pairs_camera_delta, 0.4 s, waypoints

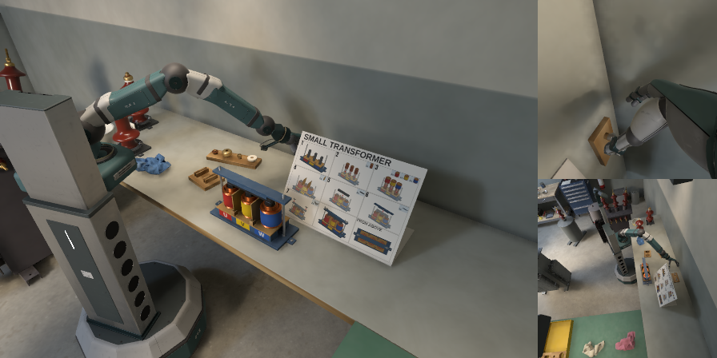R 166 -83 1396, 60 80 7, 57 -49 66, 88, tips 15 -5 124, 21 98 126, 4 98 125. Base. Camera 814, -4 -82 -57

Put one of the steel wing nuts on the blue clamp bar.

position x=+4 y=+3 z=-2 rotation rx=+0.0 ry=+0.2 rz=-0.2 thumb thumb_x=+0 thumb_y=+0 thumb_z=+0 index index_x=+0 index_y=+0 index_z=+0 middle middle_x=+0 middle_y=+0 middle_z=+0 | base forward=+0 left=+0 turn_left=+0.0
